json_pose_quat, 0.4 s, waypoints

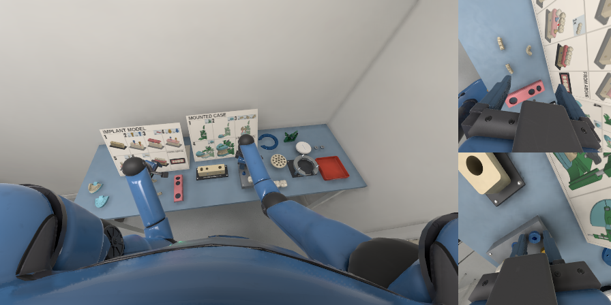R 562 -48 914, 0 0 -100, 98 -20 0, 35. L 416 407 1011, 30 17 -94, 93 -29 24, 94. Base. Camera 101 5 1717, 56 4 -83, 6 -100 0
{"right": {"position": [0.562, -0.048, 0.914], "rotation": [0.001, 0.776, 0.631, 0.000], "gripper": 0.035}, "left": {"position": [0.416, 0.407, 1.011], "rotation": [0.024, 0.783, 0.597, 0.171], "gripper": 0.094}, "base": [0.000, 0.000, 0.000]}

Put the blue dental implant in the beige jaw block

{"right": {"position": [0.562, -0.048, 0.906], "rotation": [0.001, 0.776, 0.631, 0.002]}}
